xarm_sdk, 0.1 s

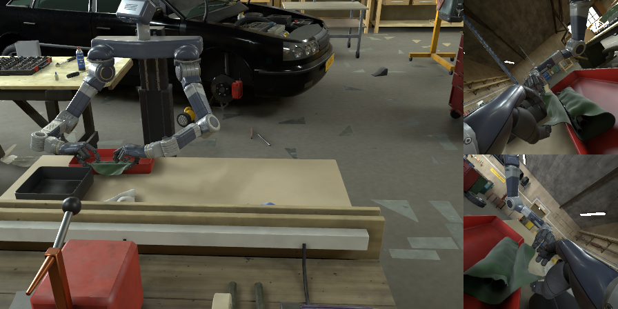R 512 -155 894, 10 61 -79, -1 79 61, 35, tips 15 21 124, 24 71 125, 6 71 125, -10 40 66, -21 39 60. L 512 -26 892, -5 -61 -79, 5 79 -61, 35, tips 15 -21 125, 24 -71 125, 6 -71 125, -10 -40 66, -22 -39 59. Base. Camera 2220 527 1744, -90 -5 -43, -5 100 -1
right.set_servo_cartesian([512.5, -154.7, 894.1, 142.0, 4.7, 177.1])
right.set_gripper_position(306)
right.move_thumb(15.2, 21.2, 124.3)
right.move_index(24.1, 70.7, 125.4)
right.move_middle(6.4, 70.8, 125.2)
right.move_ring(-9.5, 40.0, 65.8)
right.move_little(-21.3, 39.2, 59.5)
left.set_servo_cartesian([511.8, -26.5, 892.3, -142.1, -0.3, 175.9])
left.set_gripper_position(307)
left.move_thumb(15.4, -21.0, 124.5)
left.move_index(23.8, -70.6, 125.4)
left.move_middle(6.4, -70.7, 125.3)
left.move_ring(-9.8, -40.0, 66.0)
left.move_little(-21.6, -39.2, 59.2)
base.move(0.0, 0.0, 0.0)

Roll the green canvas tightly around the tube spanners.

right.set_gripper_position(236)
right.move_thumb(15.2, 25.2, 124.3)
right.move_index(24.1, 65.7, 125.4)
right.move_middle(6.4, 65.8, 125.2)
right.move_ring(-9.5, 39.9, 65.7)
right.move_little(-21.1, 38.7, 59.7)
left.set_gripper_position(236)
left.move_thumb(15.4, -25.0, 124.5)
left.move_index(23.8, -65.6, 125.4)
left.move_middle(6.4, -65.7, 125.3)
left.move_ring(-9.8, -40.2, 65.7)
left.move_little(-21.4, -39.2, 59.2)
base.move(-0.1, 0.0, 0.0)
